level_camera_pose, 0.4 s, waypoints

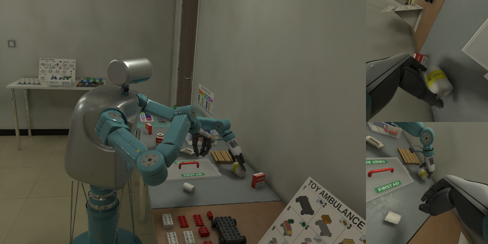R 108 511 1179, 0 100 0, 82 0 57, 8, tips 15 35 124, 21 58 126, 4 59 125. L 337 647 1379, 38 91 13, -34 1 94, 62, tips 15 7 124, 15 -96 127, 6 -43 74. Base. Camera 1482, 2 30 95, 100 -7 0
R527628545500600500582500557008t500500500i500500500m500500500 L584662595538591513466501594062t500500500i500500500m500500500 B500500500

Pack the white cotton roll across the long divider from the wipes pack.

L584663595538591513466501594059t500496500i500498499
